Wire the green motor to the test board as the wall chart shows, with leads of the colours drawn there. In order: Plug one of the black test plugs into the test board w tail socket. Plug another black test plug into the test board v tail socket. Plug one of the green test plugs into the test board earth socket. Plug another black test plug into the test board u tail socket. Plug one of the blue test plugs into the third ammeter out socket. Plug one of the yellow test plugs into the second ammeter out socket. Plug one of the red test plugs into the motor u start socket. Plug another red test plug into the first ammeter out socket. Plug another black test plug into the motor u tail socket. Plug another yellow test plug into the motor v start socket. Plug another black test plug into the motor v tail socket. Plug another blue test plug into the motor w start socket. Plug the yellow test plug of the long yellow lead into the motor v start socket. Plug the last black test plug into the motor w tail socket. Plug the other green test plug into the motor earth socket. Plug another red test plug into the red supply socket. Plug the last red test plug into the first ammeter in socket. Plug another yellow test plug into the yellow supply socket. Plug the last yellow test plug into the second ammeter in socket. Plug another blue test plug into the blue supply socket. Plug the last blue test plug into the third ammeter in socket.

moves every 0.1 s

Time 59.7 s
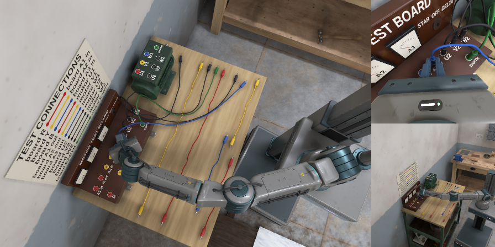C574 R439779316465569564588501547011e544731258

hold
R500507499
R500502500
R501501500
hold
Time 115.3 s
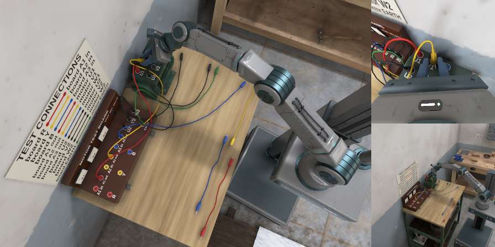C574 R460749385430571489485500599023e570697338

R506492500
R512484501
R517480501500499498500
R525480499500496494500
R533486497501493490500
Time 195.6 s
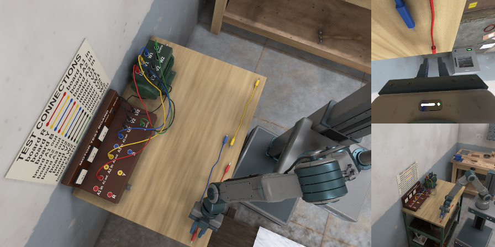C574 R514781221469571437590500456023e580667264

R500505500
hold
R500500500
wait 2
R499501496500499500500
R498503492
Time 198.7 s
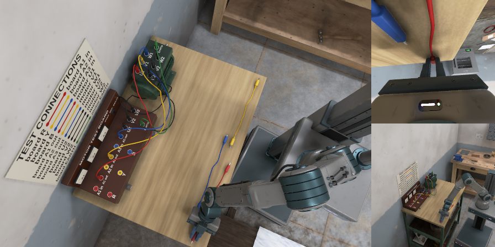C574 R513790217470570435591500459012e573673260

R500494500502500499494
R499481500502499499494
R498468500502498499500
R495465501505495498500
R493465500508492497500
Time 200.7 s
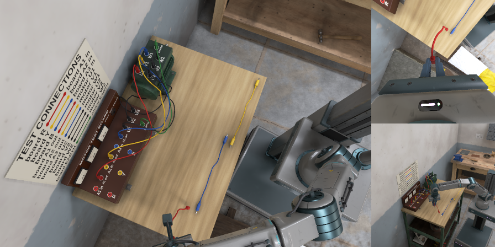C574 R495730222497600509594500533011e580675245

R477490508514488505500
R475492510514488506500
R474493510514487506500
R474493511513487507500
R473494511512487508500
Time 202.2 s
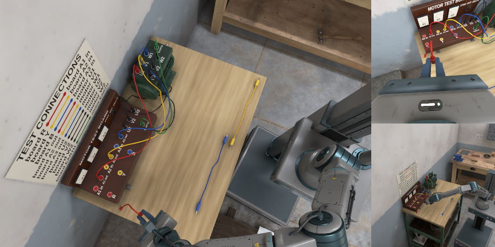C574 R469743243443570542560500580011e585679233

R505526531500500501500
R497524527
R484521520
R472519514
R463518510
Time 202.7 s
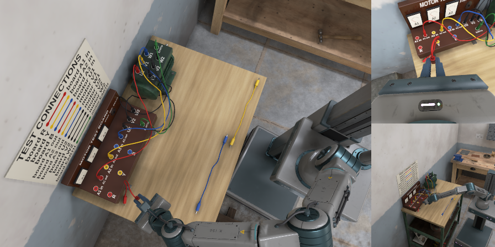C574 R461755254443570543560500580011e578683235

R459516507500499500500
R458515506500499500500
R458516506
R460518504
R465519503
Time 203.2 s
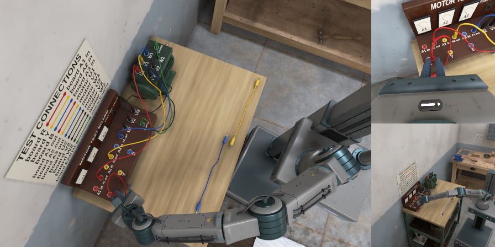C574 R439764257443571543560500580011e559703242

R474519501
R483517500500499500500
R491512499
R496507499
R499503499
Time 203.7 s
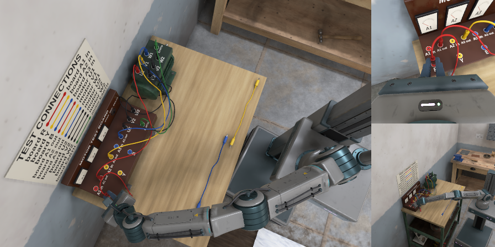C574 R432771258443571542560500580011e551716247

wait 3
R500500500
hold
hold
R500501501
R500503501
R500506501
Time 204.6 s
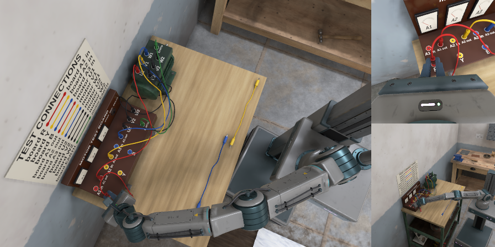C574 R432772258443571542559500580011e551717247

R500507501
R500509501
R500512500
R500514500
R500516500
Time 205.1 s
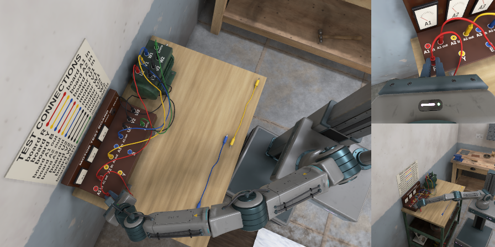C574 R432776258442570542559500580011e551719246

R500516500
R500518500
hold
hold
R500508500
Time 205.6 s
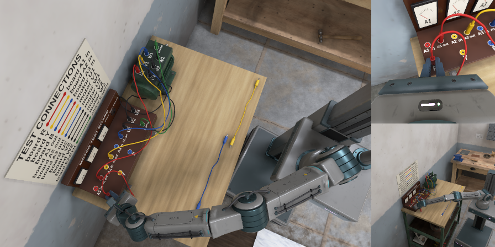C574 R432778258441569543560501580011e551720245

R500503500
R500501500
hold
hold
R501501500500500500512
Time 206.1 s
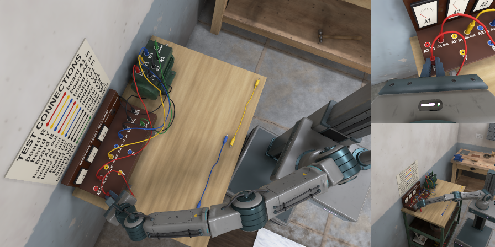C574 R432778258443570542560500580011e550720246

hold
hold
hold
hold
hold
R502496499
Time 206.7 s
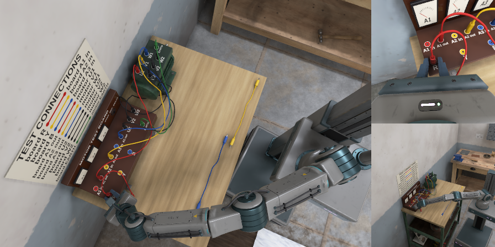C574 R432778258443570542560500580023e551719246

R505490497
R510482494499501499500
R516477492498502498511
R524477495496505495500
R530479500492509491500
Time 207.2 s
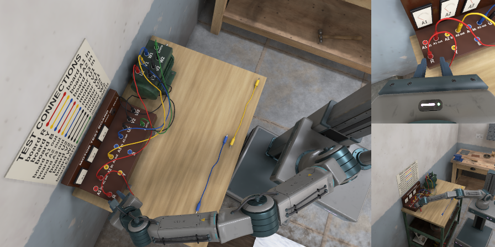C574 R441768255449575542564501577034e555709244

R535484504487514487500
R539489508484517484500
R538494508481518483500
R535497506480519484500
R530501503479519486500
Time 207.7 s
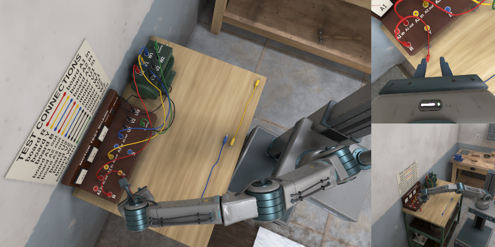C574 R460763258484596525584501554034e556698253

R526503500477519487500
R520504500476519489500
R513504499476519491500
R506504497476519492500
R499504496475519494500
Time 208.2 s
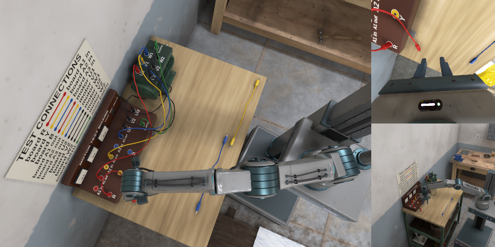C574 R467764257503599483598501521034e553696268

R492506497474519496500
R487508498474519498500
R481512500475518500500
R477515501476518501500
R477520503478516502500
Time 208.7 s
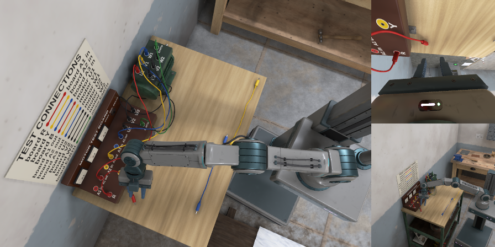C574 R458770256493581441599500488034e548702284

R480523503482513503500
R486524502489509503500
R493521501494505502500
R498514501
R500507501
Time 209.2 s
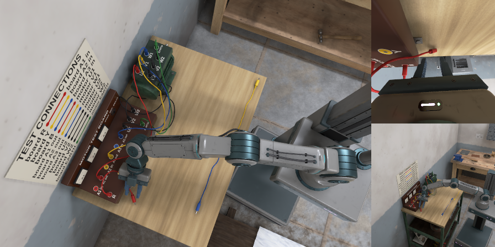C574 R453779257484571431597500477034e546710291

R500502500
hold
hold
R498502494500497500497
R498505489500494500500
R498511488500493500500
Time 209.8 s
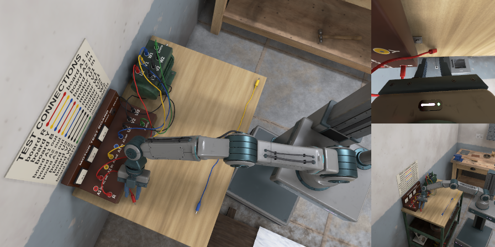C574 R453781255487571431598500481031e544714290

R499514492500495500500
R500513496
R500509499
R500504500
hold
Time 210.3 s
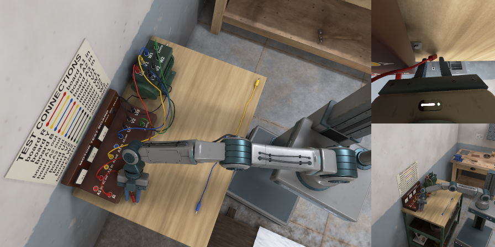C574 R452786253490571430599500485031e542720289

hold
R500500500500500500479
hold
hold
hold
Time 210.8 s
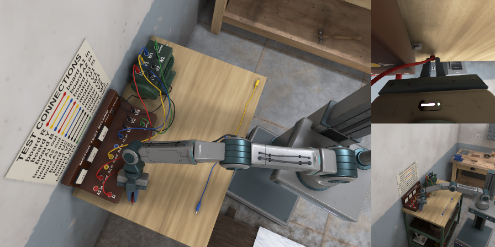C574 R452786253490571430599500485012e542720289

R501500500501500500500
R501503500504500499500
R500506500506500499500
R500509499506500499500
R500512499504500500500
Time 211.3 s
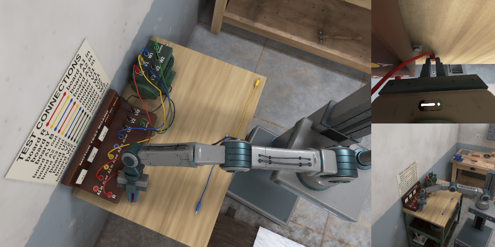C574 R452788253490576435599500485012e542720287

R500511500502500500500
R500511500
hold
hold
hold
R500502499501500499494
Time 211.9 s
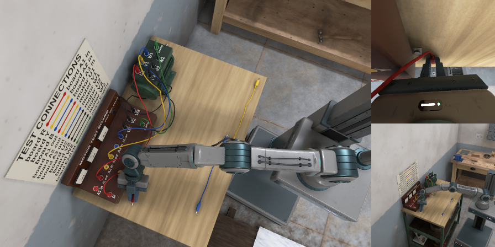C574 R452790253490576436599500485012e542721286

R501495499501500499494
R503480500502498500494
R506464501503496500500
R514455501507491499500
R521454502512485499500
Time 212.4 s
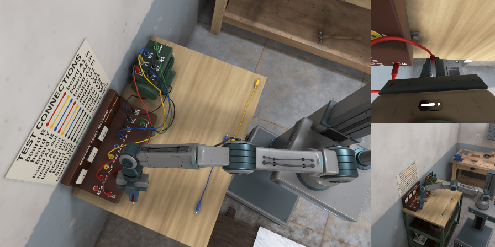C574 R455777253495580440600500492011e544713284

R526454504517480500500
R527457506519478501500
R524464508520477502500
R518472509520476503500
R510481510519476505500
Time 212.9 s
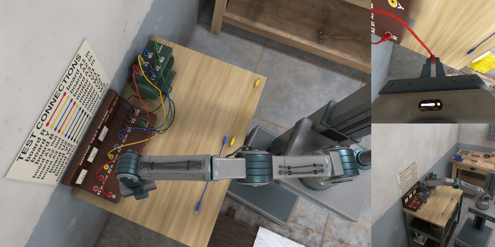C574 R468757257509596472595501532011e550699275

R502487511519476507500
R495490510518476509500
R488492509517476511500
R481492509516476513500
R475492507514477514500
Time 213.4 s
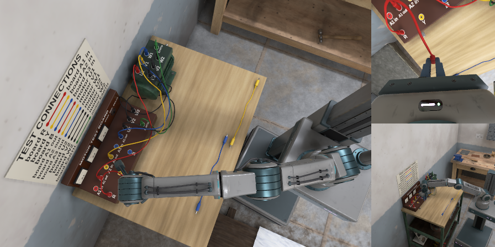C574 R464752262494600505572500570011e555694266

R470492505513477515500
R465493504512477516500
R461495502510476517500
R458498501509476518500
R456505501507477520500
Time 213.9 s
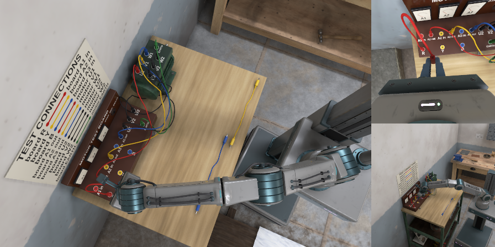C574 R445749264460590515535500594011e555694263

R455512500505477520500
R455521501503476520500
R457528500501477519500
R465532500500481517500
R475533500499485513500
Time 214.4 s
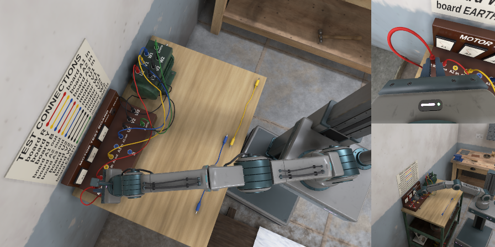C574 R422760263429570497495499600011e549702272

R485530501499490509500
R493524502498495505500
R498517500
R500510500
hold
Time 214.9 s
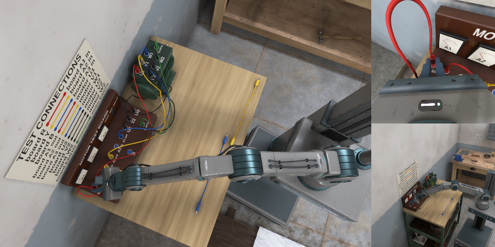C574 R418771263423563488485500599011e546709279

hold
R500501500
hold
hold
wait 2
R500501499
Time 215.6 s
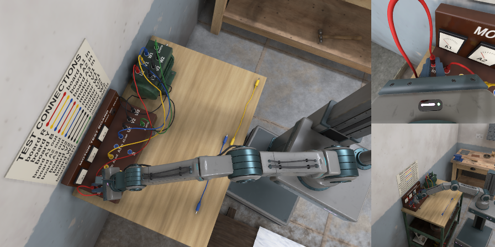C574 R418772263424563488485500599011e546709279

R500503499
R500505499
R500508499
R500512499
R500514500
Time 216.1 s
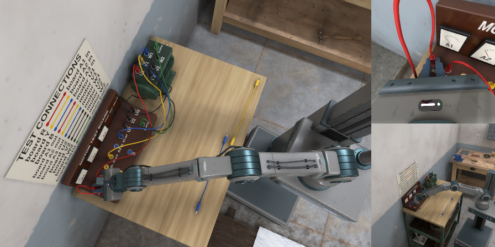C574 R417775263423563488485500599011e545711279

R501516500
R501516500
R500518500
R500518500
R501513500501500497500
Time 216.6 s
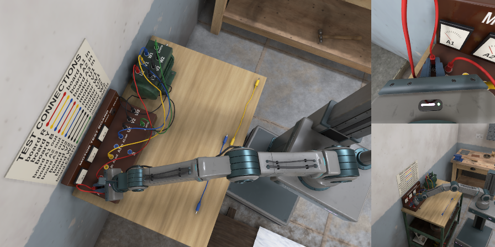C574 R417777263422561488485501599011e545712279

R501508500
R501503500
R501502500
hold
hold
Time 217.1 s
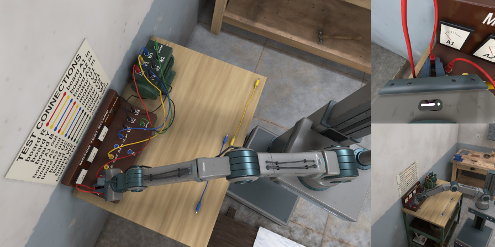C574 R417777263423563489485500599011e545712278

R501502500500500499512
hold
hold
hold
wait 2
R504497500
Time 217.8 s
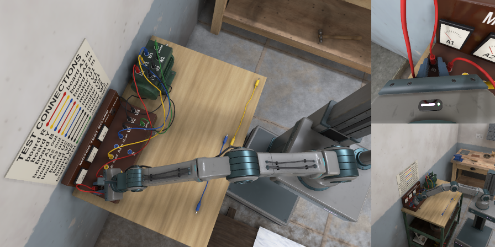C574 R417777263423563489486500599023e545712278

R508492501
R513482502
R518474503
R522467504
R526463505500501499500
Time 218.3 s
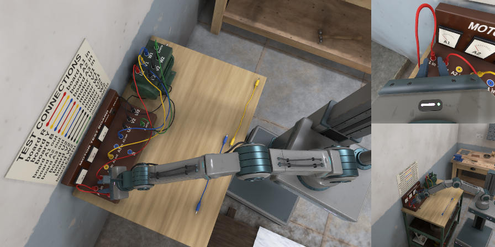C574 R425767264423563488485500599023e551697280

R529462506500502498500
R532466507500504496500
R536477510500509492500
R540488513500515488500
R544498516500520485500
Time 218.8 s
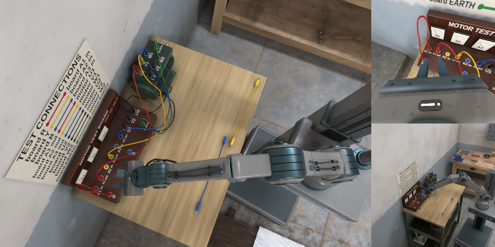C574 R444753269430571498498501600023e566678274

R547505519499524482500
R548509520497525481500
R548509520495525482500
R548510520493525482500
R548510519491525482500
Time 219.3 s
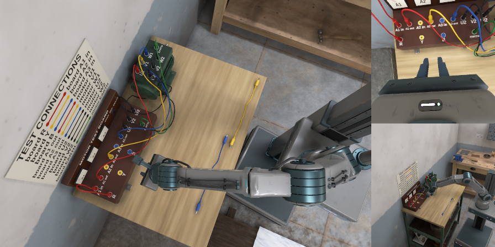C574 R470758280461591517541501591023e573672264

R547510519490525483500
R548510519489525484500
R548511519487525485500
R547511519486525486500
R547510519485525488500
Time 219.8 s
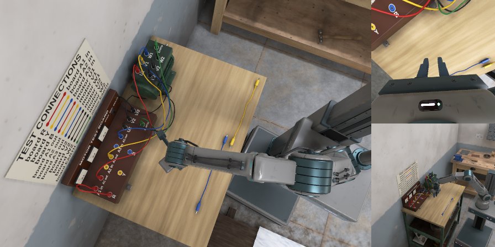C574 R493763289492599508575501567023e576669270

R547510519483525489500
R548510519482525491500
R547510519482524493500
R547509519482524494500
R546509519481524496500
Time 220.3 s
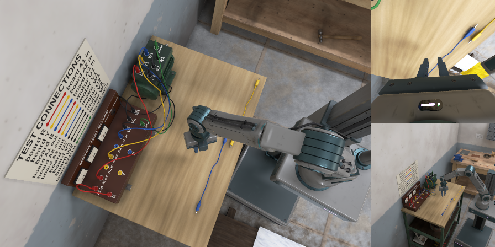C574 R520768301506596472598501522023e581663283

R546510519481524498500
R546510520481525500500
R546509519481524501500
R545510519482523503500
R539514517485520504500
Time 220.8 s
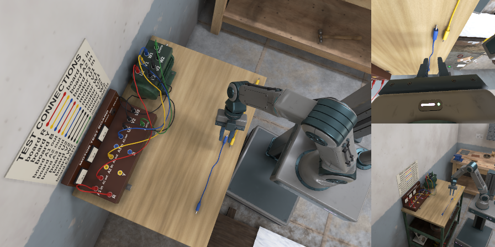C574 R545774312485580442597501477023e588661300

R531517513488516503500
R520518508492510502500
R511518504496505501500
R504513502
R501507500
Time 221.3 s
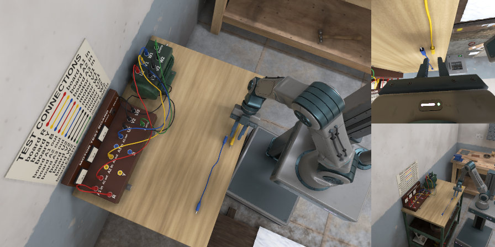C574 R554782316472571435592500460023e584666311

hold
hold
hold
R498503495500499500500
R497507491500498500500
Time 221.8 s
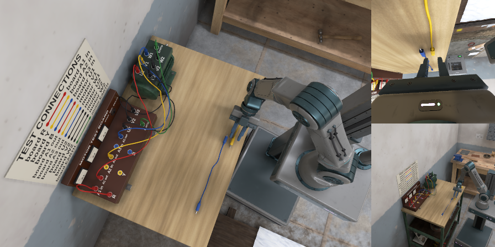C574 R554784315473571435592500461023e583666311

R497513490
R498517493500499500500
R500515497
R500509500
R500504500
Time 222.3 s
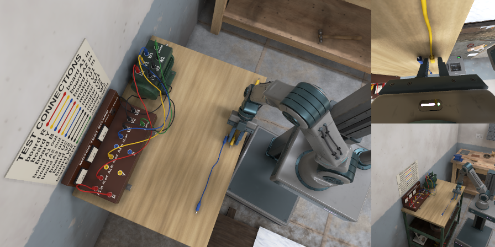C574 R553790312473571434593500462023e579671313

hold
hold
R500500500500500500487
hold
R500501500
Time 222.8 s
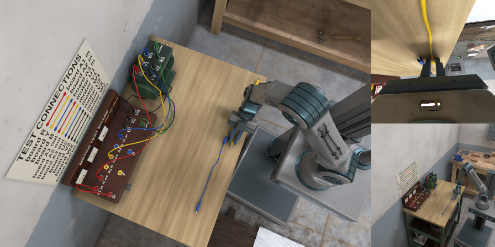C574 R553791312473571434593500462012e578671313

hold
hold
R501505500
R501509500
R501509500
hold
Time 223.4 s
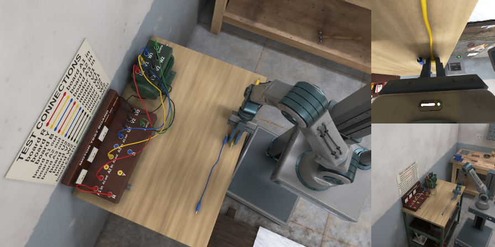C574 R553791312473570434593501462012e578672314

hold
R500503500502500498494
R500496500502500498494
R499483498502500499494
R497470497502499499500
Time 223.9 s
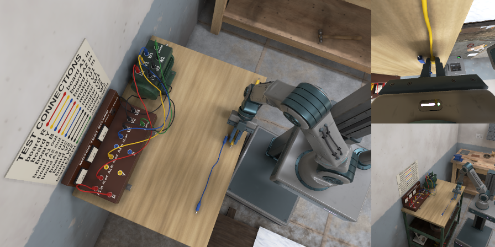C574 R553788312474571435593500462011e580669311

R491463493504497498500
R486463490507495497500
R482464485510493497500
R480465483511492497500
R478465482512492497500
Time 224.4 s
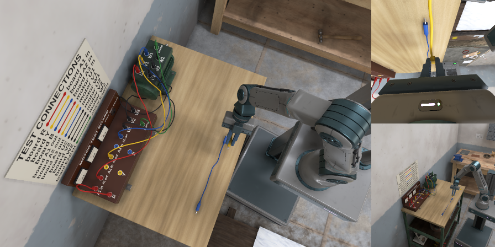C574 R546768306484581444596500472011e595656295

R478466482512492497500
R478466482512492497500
R478466483512492497500
R478466482512492498500
R479466482512492498500
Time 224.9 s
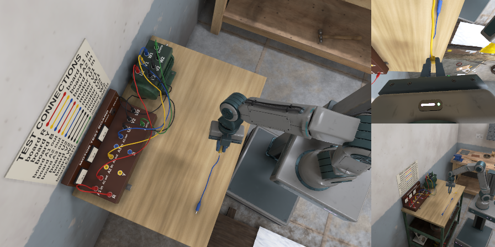C574 R534750296495593464599500487011e606651285

R479466482513492498500
R478467482513492499500
R477470481513492500500
R476474479513492500500
R473481476514491500500
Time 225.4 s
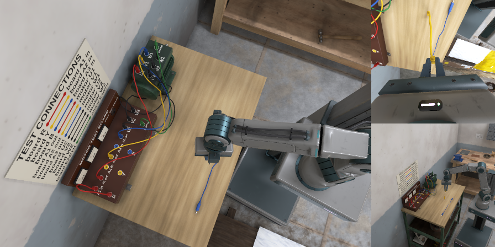C574 R523733286500599487600500502011e606651279

R470488474514491500500
R468493473514491501500e476511483
R467495472514491502500
R466496472514491502500
R466496470515491503500
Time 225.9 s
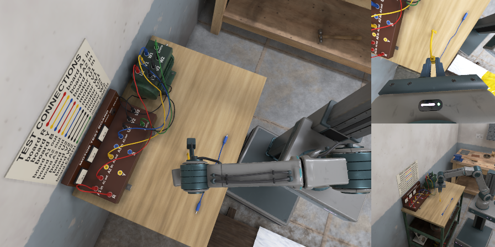C574 R506728271498599514598500518011e593658268

R466497471515491504500
R468496471514491504500
R467496471514491504500
R466496471514490504500
R466496471514490505500
